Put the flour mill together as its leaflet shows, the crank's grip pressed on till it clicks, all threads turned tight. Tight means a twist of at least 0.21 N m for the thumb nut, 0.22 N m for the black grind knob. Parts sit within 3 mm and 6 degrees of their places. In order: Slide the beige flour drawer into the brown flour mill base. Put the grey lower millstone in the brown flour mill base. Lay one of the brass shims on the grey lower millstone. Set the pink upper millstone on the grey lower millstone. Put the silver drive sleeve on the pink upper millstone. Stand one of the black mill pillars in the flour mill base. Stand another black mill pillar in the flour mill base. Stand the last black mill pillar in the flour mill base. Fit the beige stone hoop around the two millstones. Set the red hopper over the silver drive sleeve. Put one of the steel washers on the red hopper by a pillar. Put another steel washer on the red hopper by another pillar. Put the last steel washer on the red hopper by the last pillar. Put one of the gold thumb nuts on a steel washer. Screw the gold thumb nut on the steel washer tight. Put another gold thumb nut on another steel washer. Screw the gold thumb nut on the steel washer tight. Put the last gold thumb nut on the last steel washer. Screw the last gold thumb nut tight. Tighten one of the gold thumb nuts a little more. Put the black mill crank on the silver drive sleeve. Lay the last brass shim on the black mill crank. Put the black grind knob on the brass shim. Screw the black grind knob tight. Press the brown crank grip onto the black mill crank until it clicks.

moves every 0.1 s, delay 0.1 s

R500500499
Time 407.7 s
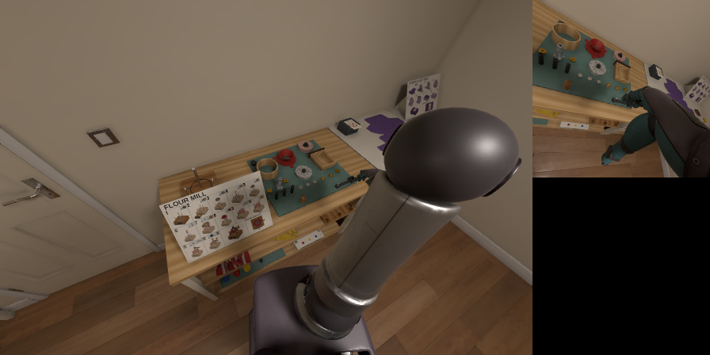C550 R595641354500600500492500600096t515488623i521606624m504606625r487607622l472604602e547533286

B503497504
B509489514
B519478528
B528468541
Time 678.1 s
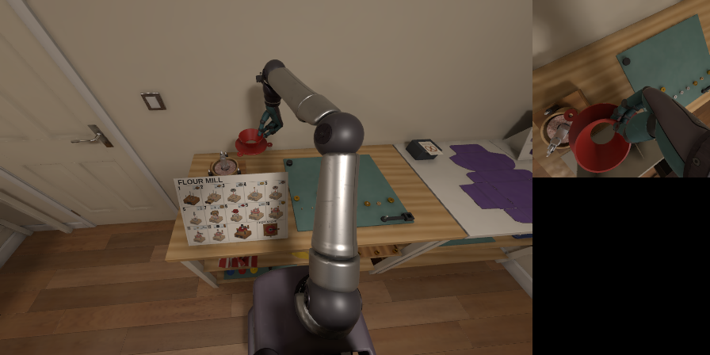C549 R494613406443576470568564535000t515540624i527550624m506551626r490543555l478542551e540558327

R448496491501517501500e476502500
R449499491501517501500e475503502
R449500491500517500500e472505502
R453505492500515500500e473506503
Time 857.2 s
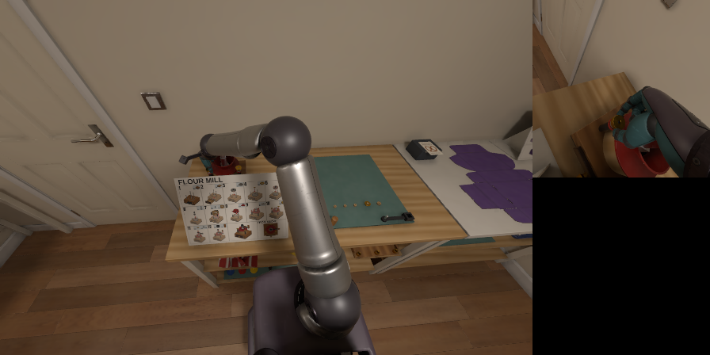C550 R429649391500600499442501581011t513529625i517565626m506545569r490542562l478541556e506554319

Rt502495500i498505500
Rt496497500i504503500
Rt488501500i510499500
Rt484506500i516494500
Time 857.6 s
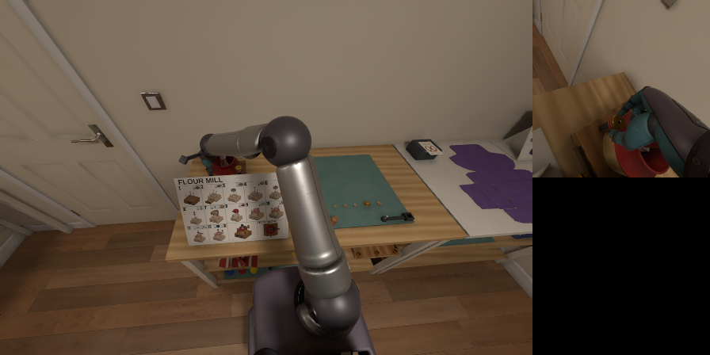C550 R429649391500600499442501581018t515525625i515570626m506545569r490542562l478541556e506554319

Rt486508500i514492500
Rt494509499i506491499
Rt503511499i497489498
Rt510513499i493487497
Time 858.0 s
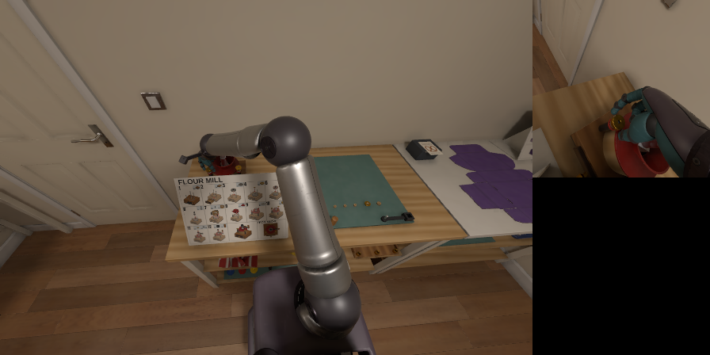C550 R429649391500600499442501581005t499533625i532561625m506545569r490542562l478541556e506554319

Rt512508500
Ri495491497
Rt511507499i494492497
Rt511507498i493492496
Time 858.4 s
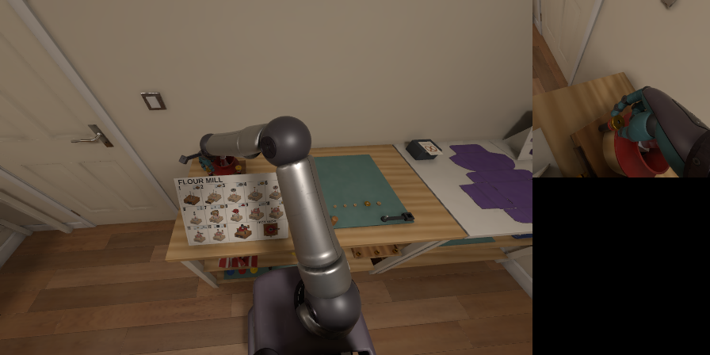C550 R429649391500600499442501581002t502535625i530560626m506545569r490542562l478541556e506554319

Rt512508497i492492496
Rt514508497i493491496
Rt514509497i493491496
Rt514511497i494490496
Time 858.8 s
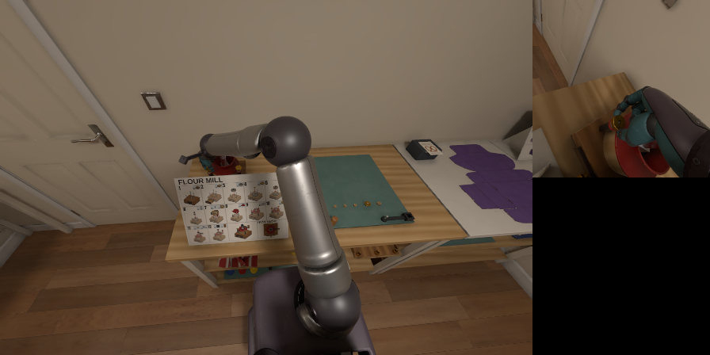C550 R429649391500600499442501581007t504532624i523563626m506545569r490542562l478541556e506554319

Rt513512497
Rt509512497i498488497
Rt507506498i498493498
Rt507498500i498501500
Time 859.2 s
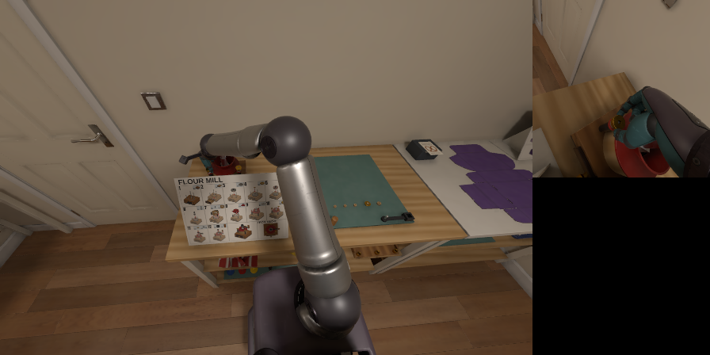C550 R429649391500600499442501581010t510530624i517566625m506545569r490542562l478541556e506554319

Rt507495500i498505500
Rt505496500
Rt501497500
Rt499499500i501501500
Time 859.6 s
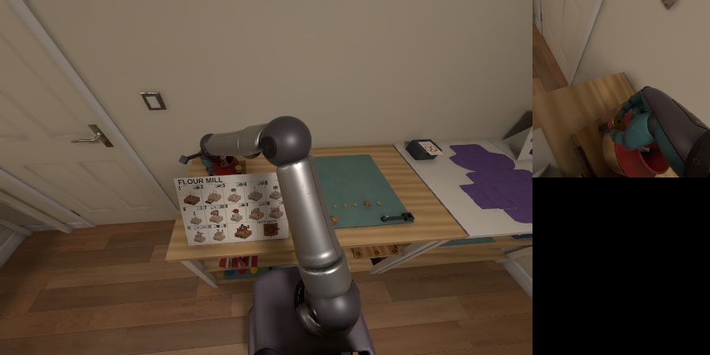C550 R429649391500600499442501581017t516526624i515570626m506545569r490542562l478541556e506554319

hold
Rt501500500i500499500
Rt500499500m500499504r500500502l500499501
Rl500498503
Rm500499504r500500502
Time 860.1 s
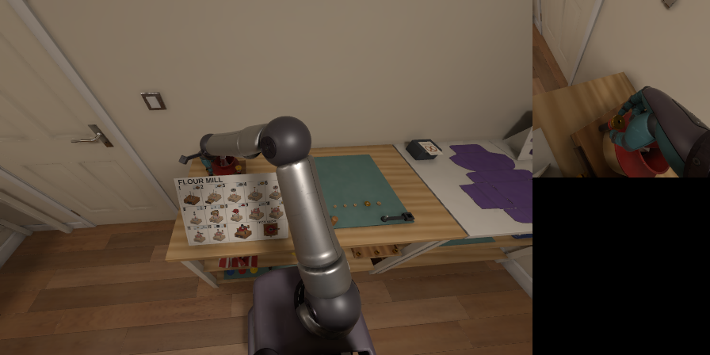C550 R429649391500600499442501581018t516524624i515570626m506544571r490541562l478540556e506554319

R502489499t499500500r500500502l501499503
R503475499t499498500i500502500
R511460497t499496500i500504500r500499501
R522453495t500496500r500499501
